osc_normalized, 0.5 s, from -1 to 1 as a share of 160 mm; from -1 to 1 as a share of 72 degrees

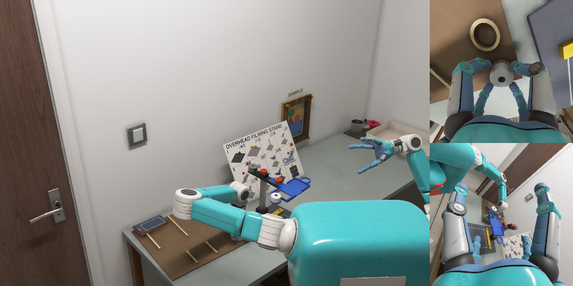R 391 -106 405, -28 96 -7, 96 28 1, 126, tips 0 -73 123, 72 0 123, 0 72 123, -72 0 123. L 402 361 34, -1 0 -100, 85 -53 -1, 46, tips 0 29 123, 31 0 123, 0 -31 123, -30 0 123. Base. Camera -1064 450 1253, 88 0 -47, -1 -100 -3

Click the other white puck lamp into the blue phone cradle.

[0.000, 0.000, 0.000, 0.000, 0.000, 0.000, -1.00, 0.000, 0.000, 0.000, 0.000, 0.000, 0.000, 0.000, 0.000, 0.000, 0.000, 0.000, 0.000, 0.000, 0.000, 0.000, 0.000, 0.000, 0.000, 0.66, 0.000, -0.030, -0.002, -0.038, 0.000, 0.004, 0.000, 0.038, 0.004, 0.035, 0.000, 0.000, 0.000, 0.000, 0.000]
